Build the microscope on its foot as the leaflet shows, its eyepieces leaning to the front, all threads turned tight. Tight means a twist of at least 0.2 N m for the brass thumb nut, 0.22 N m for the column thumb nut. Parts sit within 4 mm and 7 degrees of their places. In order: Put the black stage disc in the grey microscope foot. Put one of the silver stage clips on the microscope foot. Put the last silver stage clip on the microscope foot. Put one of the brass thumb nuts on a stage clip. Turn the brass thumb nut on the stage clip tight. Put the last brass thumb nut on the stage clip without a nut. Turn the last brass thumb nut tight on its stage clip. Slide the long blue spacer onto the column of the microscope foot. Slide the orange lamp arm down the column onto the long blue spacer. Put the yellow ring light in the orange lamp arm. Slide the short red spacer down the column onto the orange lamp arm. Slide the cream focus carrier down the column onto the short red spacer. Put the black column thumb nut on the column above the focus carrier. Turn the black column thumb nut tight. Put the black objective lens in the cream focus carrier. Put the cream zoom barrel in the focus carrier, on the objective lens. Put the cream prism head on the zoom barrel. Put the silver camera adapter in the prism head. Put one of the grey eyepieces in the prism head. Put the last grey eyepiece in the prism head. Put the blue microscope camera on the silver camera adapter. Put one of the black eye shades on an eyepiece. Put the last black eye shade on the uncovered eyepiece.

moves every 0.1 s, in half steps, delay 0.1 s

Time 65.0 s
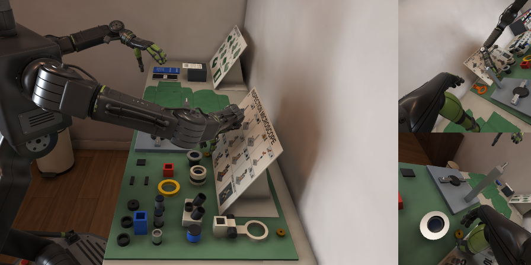C533 R519683505500600500447500585035t515522625i523572626m506571625r490540566l479540559e497612426 L456633582544587476423550541096t515512623i521394624m504394625r487393622l472396602e354616570

hold
L496498499
hold
L496498499
L496498499
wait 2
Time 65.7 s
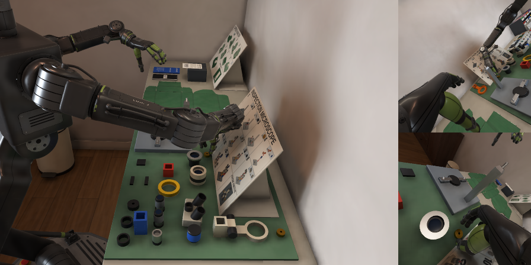C533 R520683505500600500447500585035t515522625i523572626m506571625r490540566l479540559e497612426 L456633582544587476423550541096t515512623i521394624m504394625r487393622l472396602e354616570

R500514502
R503530503
R501534502
R500526500
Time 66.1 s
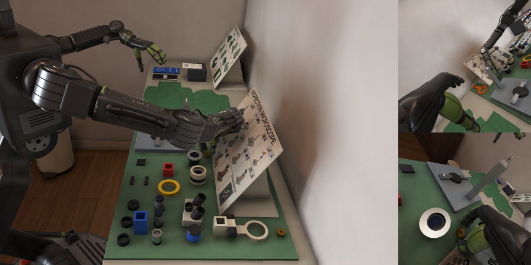C533 R520689506500600500447500585035t515522625i523572626m506571625r490540566l479540559e496615429 L456633582544587476423550541096t515512623i521394624m504394625r487393622l472396602e354616570

R496514499
hold
hold
Rt500506500i500493500m500495500
Rt500512500i500487500m500488500
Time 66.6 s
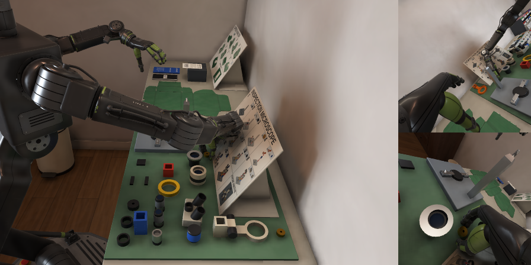C533 R520690506500600500447500585035t515522625i523572626m506571625r490540566l479540559e496616429 L456633582544587476423550541096t515512623i521394624m504394625r487393622l472396602e354616570

Rt500512500
Rt500507498i500497499m500498499
Rt501511496i499498498m500498498r500500497l500500498
Rt501515495i499496498m500496497
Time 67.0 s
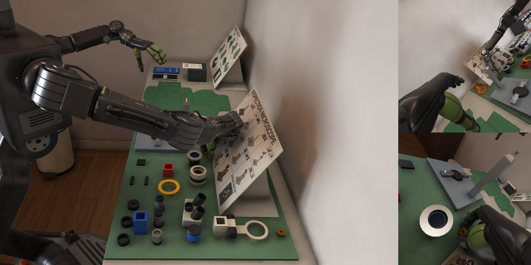C533 R520690506500600500447500585019t515530624i524564625m506565625r490540565l479540559e496616429 L456633582544587476423550541096t515512623i521394624m504394625r487393622l472396602e354616570

Rt501512497i499494498r500500497l501500497
Rt501512497i499492498m500493497r500500497
Rl501501498
Ri499493498r500500497l500500498
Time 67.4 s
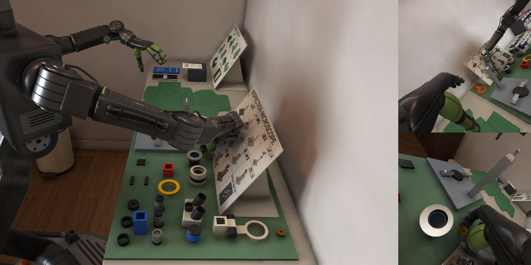C533 R520690506500600500447500585018t515531624i524563625m507564625r490540562l479540556e496616429 L456633582544587476423550541096t515512623i521394624m504394625r487393622l472396602e354616570

Rr500500497l500500498
R498494500
R498472500r500501497l500501498
R496448499
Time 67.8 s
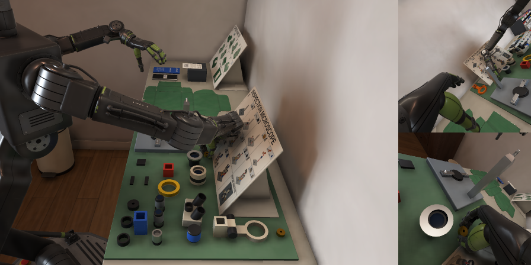C533 R520688506500600500447500585018t515531624i524563625m507564624r490540559l479540553e496615429 L456633582544587476423550541096t515512623i521394624m504394625r487393622l472396602e354616570

R490432498
R480426497r500501499l500501498e516460477
R466410498
R449400498
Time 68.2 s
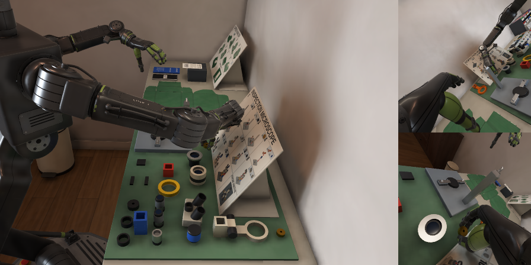C533 R516672506500600500447500585018t515531624i524563625m507564624r490541557l478541551e499607422 L456633582544587476423550541096t515512623i521394624m504394625r487393622l472396602e354616570

R436400502r500501499
R424408507500504500500
R409430520498508500500e506464493
R396456531498512500500
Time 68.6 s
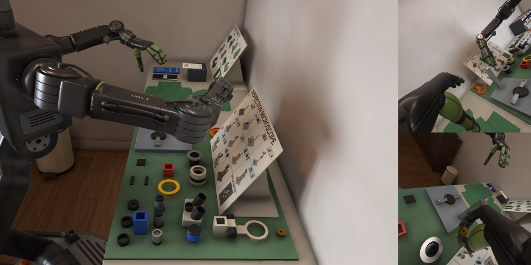C533 R503655507501600501449500586018t515531624i524563625m507564624r490542556l478542551e501598415 L456633582544587476423550541096t515512623i521394624m504394625r487393622l472396602e354616570

R389478538500514502500
R386492541500516502500
R385498543500518500500
R389502546500518500500
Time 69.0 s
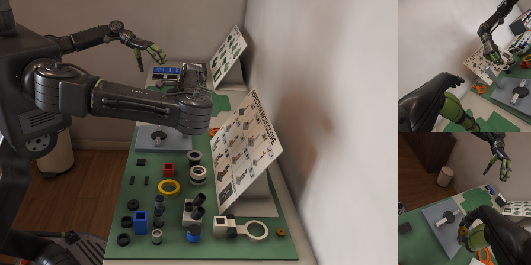C533 R476651517501600499460501592018t515531624i524563625m507564624r490542556l478542551e501597422 L456633582544587476423550541096t515512623i521394624m504394625r487393622l472396602e354616570

R406516558500516502500e491508582
R432534572500514502500e485516591
R477554581500510500500e478530587
R514570581e475538574
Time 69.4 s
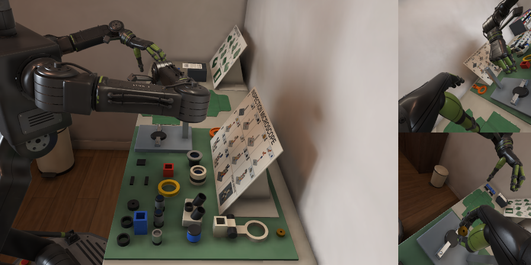C533 R462658532500600499469501595018t515531624i524563625m507564624r490542556l478542551e498600440 L455633583544587476423550541096t515512623i521394624m504394625r487393622l472396602e354616570

R533576569502502500500
R534572555502502500500
R523560532
R511546513
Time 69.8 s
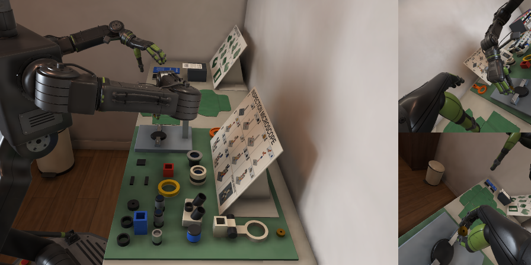C533 R468674545500600499469501595018t515531624i524563625m507564624r490542556l478542551e493608451 L456633583544587476423550541096t515512623i521394624m504394625r487393622l472396602e354616570

R506526501
R502506499
hold
hold
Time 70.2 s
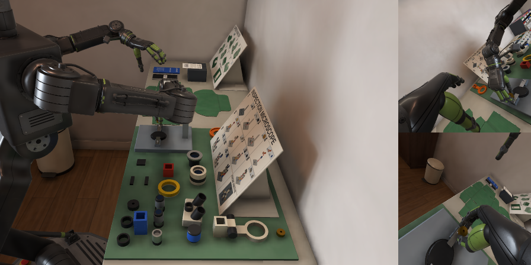C533 R469677546500600499470501595018t515531624i524563625m507564624r490542556l478542551e492610451 L455633583544587476423550540096t515512623i521394624m504394625r487393622l472396602e354617570

R500500498502502500500
R502502500501504502500
R500506500
R500506500
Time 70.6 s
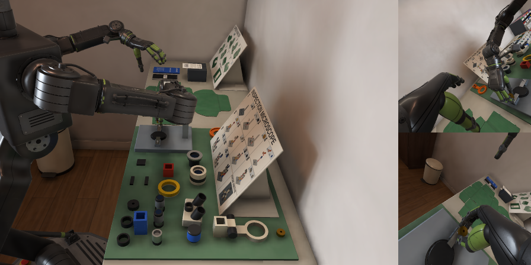C533 R469678546499600500471500596018t515531624i524563625m507564624r490542556l478542551e492611451 L456633583544587476423550541096t515512623i521394624m504394625r487393622l472396602e354617570

R499508498
R499508498501500502500
R499510498
R499510498500500500500
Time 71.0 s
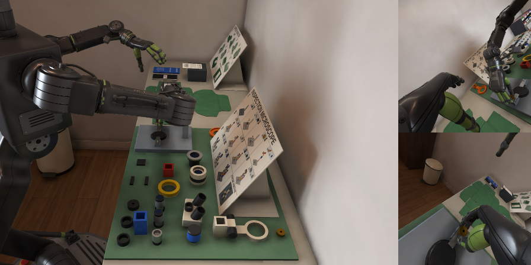C533 R469681546498600500471499596018t515531624i524563625m507564624r490542556l478542551e491613451 L456633583544587476424550541096t515512623i521394624m504394625r487393622l472396602e354617570

R499506498
hold
R499498498
hold
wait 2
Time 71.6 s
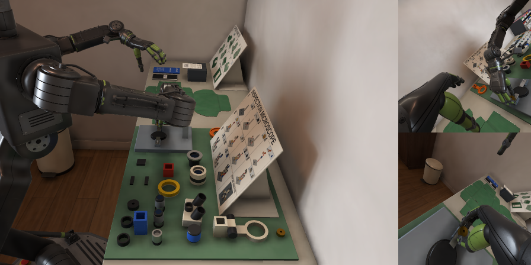C533 R469681546498600500471499596018t515530624i524562625m507564624r490542556l478542551e491613451 L456633582544587476424550541096t515512623i521394624m504394625r487393622l472396602e354617570

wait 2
R500498498500526498500e499508496
R500498498500552498500
R499498498501562496500
R499498498501572496500
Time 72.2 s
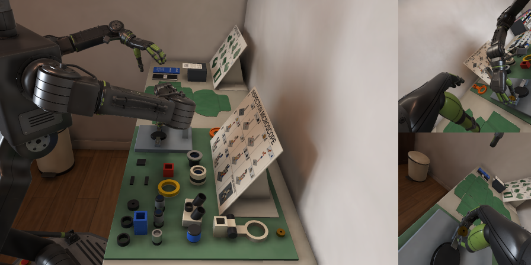C533 R469681546500600500507500600018t515531624i524562625m507564624r490542556l478542551e491615450 L455633583544587476424550541096t515512623i521394624m504394625r487393622l472396602e354616570

R500498498500586498500
R500498498502596500500
R500496498502604500500
R500496498500606500500t503513496m499494498r499501500e442532563
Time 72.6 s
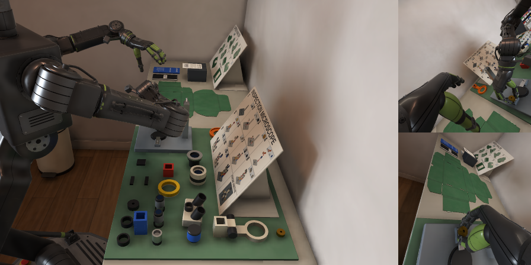C533 R469681546499600501564500577018t515531624i524562625m507564624r490542556l478542551e483625455 L455633583544587476423550540096t515512623i521394624m504394625r487393622l472396602e354617570

R500496498498606500500
R500496498499606498500
R500496498500606498500e420510578
R499498498500606500500e424488581
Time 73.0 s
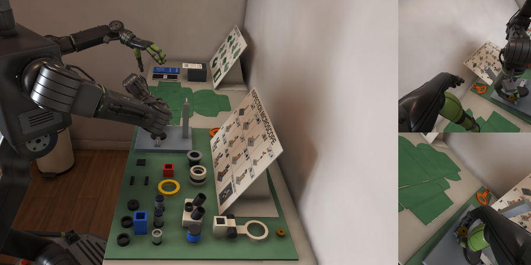C533 R469682546500600501600500509018t516531624i524562625m506564624r490543556l478542551e468629470 L455633583544587476424550540096t515512623i521394624m504394625r487393622l472396602e354616570

R499498498498606500500e431456585
R499496498498586500500e445446569
R499496496500544500500
R499496496500512500500
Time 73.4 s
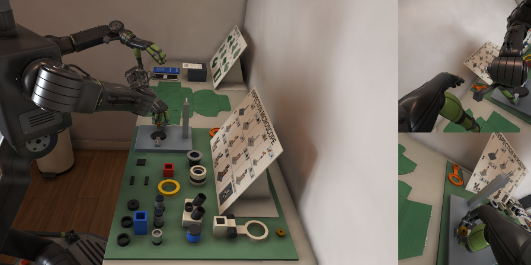C533 R469682547500600501588500452018t516531624i524563625m506564625r490543556l478542551e458621483 L456633583544587476424550540096t515512623i521394624m504394625r487393622l472396602e354616570

hold
Rt500512496
Rt500507498i499496499m500497499
Rt500501500i500499500m500499500
Rt500498500i500502500m500502500
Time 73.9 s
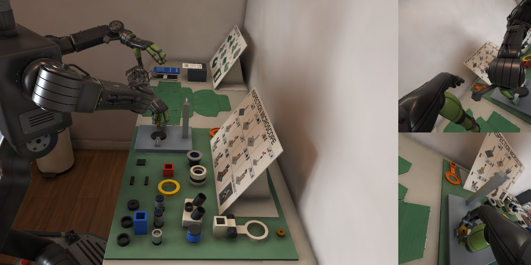C533 R469681546500600500588500452020t516530624i524564626m506565625r490543556l478542551e458621483 L455633583544587476424550540096t515512623i521394624m504394625r487393622l472396602e354617570

Rt500496500i500504500m500504500
Rt500496500i500504500m500504500
Rm500503500
Rt500498500i500502500m500501500r500499502l500499501
Rt499498500r500500504l501498505
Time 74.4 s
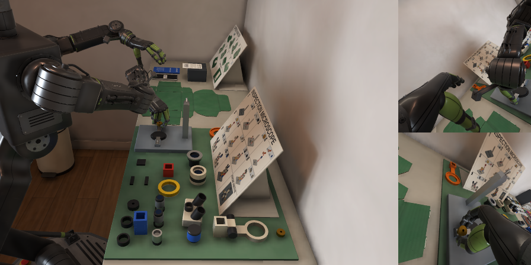C533 R468681546500600500588500452028t516526624i524568626m506569625r490543556l478542551e458621483 L455633583544587476424550540096t515512623i521394624m504394625r487393622l472396602e354617570

R502496499502482500500r500499504l500499504e520494492
R502496499502442500500i500501500m500501500r501497504l501498504e557490468
R503496495500408500500r501498504l501499504
R501498494500392500500r500499505l501499504
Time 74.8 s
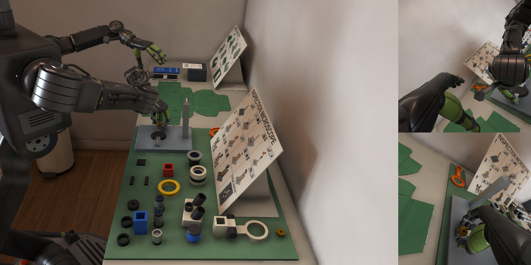C533 R469681547500600501598500479030t516525624i524569625m506569625r490541561l478539555e468620477 L455633583544586476424550540096t515512623i521394624m504394625r487393622l472396602e354616570

R501500496502388500500l500501503
R500498498502388500500l500500502
R500496498500388500500r500500501e567470431
R500498498500386500500
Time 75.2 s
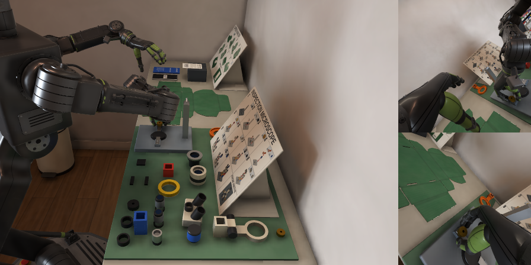C533 R469682546500600500575500566030t515524624i524570626m506570625r490540566l479539559e484616462 L456633583544587476424550541096t515512623i521394624m504394625r487393622l472396602e354616570

R500498498502392500500e547460447
R500496498501406502500
R500496500501418502500
R500498500501426502500
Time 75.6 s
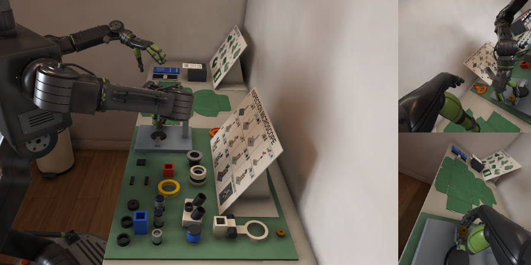C533 R469682546500600500513500599030t515524624i524570626m506570625r490540566l479539560e492608454 L456633583544587476424550541096t515512623i521394624m504394625r487393622l472396602e354616570

R502496500502438500500
R504494501502446500500
R500496500500450500500
R500496500500450500500
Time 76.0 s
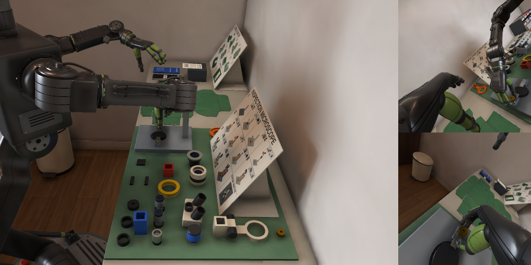C533 R469681546500600501475499597030t515524624i524570626m506570625r490540566l479539560e492604455 L456633583544587476424550541096t515512623i521394624m504394625r487393622l472396602e354616570

R496496499500464500500
R497498497502484500500
hold
hold
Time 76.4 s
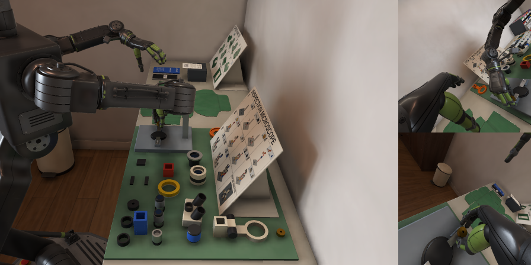C533 R469681546500600501456499590030t515524624i524570626m506570625r490540566l479539560e491606455 L456633583544587476424550541096t515512623i521394624m504394625r487393622l472396602e354616570

hold
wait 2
R499498496
hold
hold
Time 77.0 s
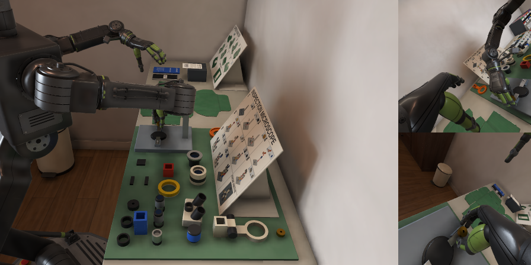C533 R469681546500600501456499590030t515524624i524570626m506570625r490540566l479539560e491607455 L456633583544587476424550541096t515512623i521394624m504394625r487393622l472396602e354616570

hold
R499496498500502500500t500507500i500491500m500492500
R499496496500504500500t500502500i500498500m500499500
Rt500509498i499495499m500496499r500500498l500501498
R500498498500506500500t500499500i500494500m500495500r500500501l501500500
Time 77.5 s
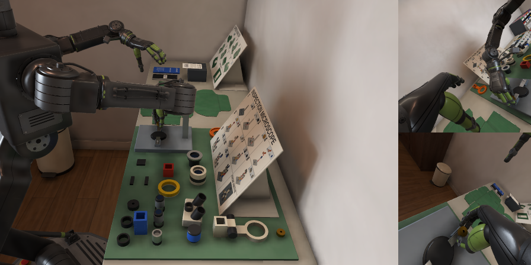C533 R469681546500600501458499591021t515529624i524565625m506566625r490540565l478539559e492606455 L456633583544587476424550541096t515512623i521394624m504394625r487393622l472396602e354616570

R500498498498522500500i500495500m500496500r500500501
R499498498498542500500t500499501i500499500m500501501r500500501l500500501e503494497
R499500496500552500500t500508498i499497498m500498498r500500499l500500499e503514486
R501500496500556500500t501517495i498494497m500494497r500500497l500500497
